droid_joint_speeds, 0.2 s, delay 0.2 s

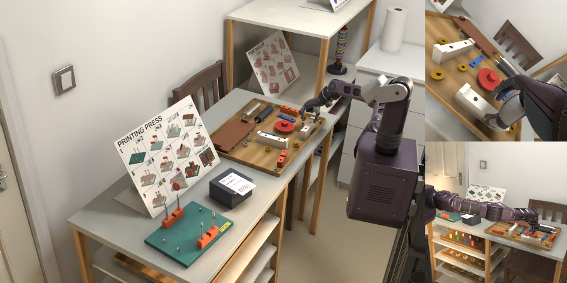R joints 108 101 -119 62 115 -46 -38, 321 -661 76, 1 0 -100, 98 -20 1, 35, tips 13 16 104, 20 63 106, 5 63 105, -8 33 55, -18 33 50. Torso joints 580. Base. Camera 171 1197 1153, 25 -80 -55, -95 -31 0

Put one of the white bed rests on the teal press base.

[0.00, -0.01, -0.08, 0.01, 0.06, 0.07, -0.02, 0.56, 0.000, 0.000, 0.000, 0.000, 0.000, 0.000, 0.000, 0.000, 0.000, 0.000, 0.000, 0.000, 0.000, 0.000, 0.000, 0.000, 0.000, 0.000, 0.00]
